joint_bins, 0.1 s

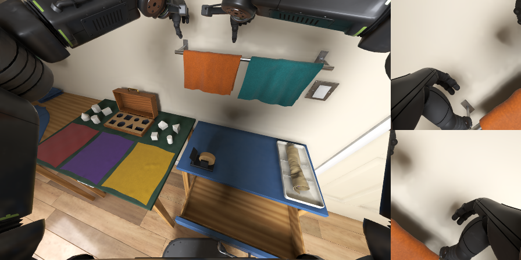R joints 129 25 -106 85 54 -77 80, 660 -134 1363, 55 -18 -82, 78 -25 58, 50, tips 13 8 104, 20 71 105, 5 70 105, -8 33 55, -18 32 50. L joints 120 21 -99 66 73 -41 43, 718 44 1362, 55 -18 -82, -78 26 -57, 49, tips 12 -8 104, 20 -71 106, 5 -70 105, -8 -34 55, -18 -32 50. Torso joints 772. Base. Head 0 46. Camera 135 0 1443, 69 0 -72, 0 -100 0

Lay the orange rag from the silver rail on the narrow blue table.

130 128 120 131 128 131 134 158 128 128 128 128 128 128 128 128 128 128 128 128 128 128 128 125 128 127 130 124 130 132 157 128 128 128 128 128 128 128 128 128 128 128 128 128 128 128 129 128 128 128 128 128
